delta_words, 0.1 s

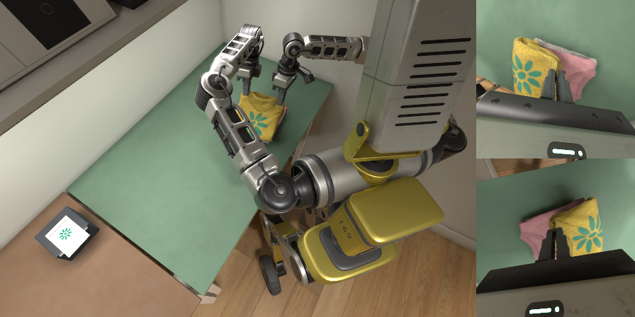R 146 670 646, -7 99 -15, -50 -17 -85, 5. L 19 669 698, -6 99 -16, 34 17 93, 5. Base. Camera 1595, -2 86 51, 100 2 0

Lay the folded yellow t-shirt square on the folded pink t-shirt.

R right 4 down 11 away 12 cw 1 close 5 L right 4 down 11 away 11 tipaway 0 close 5 B500500500
